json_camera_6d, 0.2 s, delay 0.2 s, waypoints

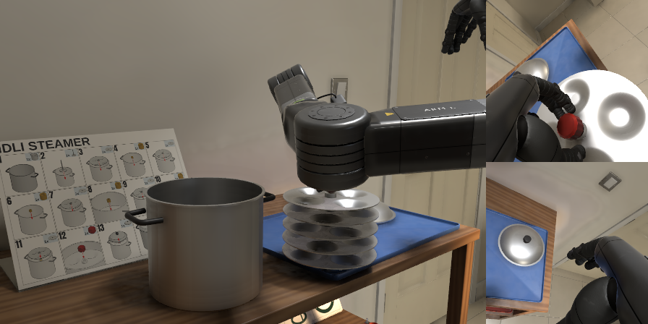R 480 -247 1031, 0 98 18, -33 -17 93, 96, tips 15 -12 123, 21 106 124, 4 106 125, -13 107 122, -28 104 102. L 179 44 989, -1 98 17, -77 10 -63, 40, tips 15 -19 124, 24 -74 126, 6 -73 125, -10 -41 59, -22 -41 53. Base. Camera 403, 0 -98 -18
{"right": {"position": [0.480, -0.247, 1.031], "rotation": [-0.946, 0.060, -0.320, -0.326, -0.172, 0.930], "gripper": 0.096, "thumb": [0.015, -0.012, 0.123], "index": [0.021, 0.106, 0.124], "middle": [0.004, 0.106, 0.125], "ring": [-0.013, 0.107, 0.122], "little": [-0.028, 0.104, 0.102]}, "left": {"position": [0.179, 0.044, 0.989], "rotation": [0.634, 0.139, -0.761, -0.773, 0.102, -0.626], "gripper": 0.040, "thumb": [0.015, -0.019, 0.124], "index": [0.024, -0.074, 0.126], "middle": [0.006, -0.073, 0.125], "ring": [-0.010, -0.041, 0.059], "little": [-0.022, -0.041, 0.053]}, "base": [0.000, 0.000, 0.000]}

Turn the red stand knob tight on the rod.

{"right": {"position": [0.481, -0.247, 1.032], "rotation": [-0.946, 0.056, -0.320, -0.325, -0.172, 0.930], "gripper": 0.096, "thumb": [0.015, -0.012, 0.123], "index": [0.021, 0.106, 0.124], "middle": [0.004, 0.106, 0.125], "ring": [-0.013, 0.107, 0.122], "little": [-0.028, 0.104, 0.102]}, "left": {"position": [0.179, 0.044, 0.989], "rotation": [0.926, 0.071, -0.370, -0.377, 0.164, -0.912], "gripper": 0.039, "thumb": [0.015, -0.021, 0.124], "index": [0.024, -0.073, 0.126], "middle": [0.006, -0.074, 0.125], "ring": [-0.010, -0.040, 0.064], "little": [-0.021, -0.039, 0.056]}, "base": [0.000, 0.000, -0.001]}
